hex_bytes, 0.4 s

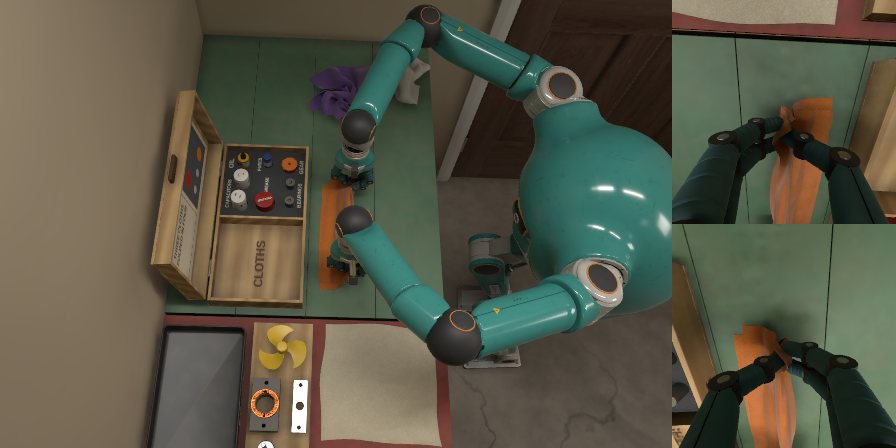R 91 1320 753, 0 100 0, 100 0 -2, 0, tips 0 -6 142, 12 6 144, -12 8 145. L 83 1318 527, 2 100 0, -100 2 2, 0, tips 0 5 142, 12 -8 144, -12 -8 144. Base. Camera 2126, 4 90 44, 100 -4 0

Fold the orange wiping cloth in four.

8019A68D0800800800FFF80080080080080080080080080080465B8D6800800800FFF800800800800800800800800800800800800
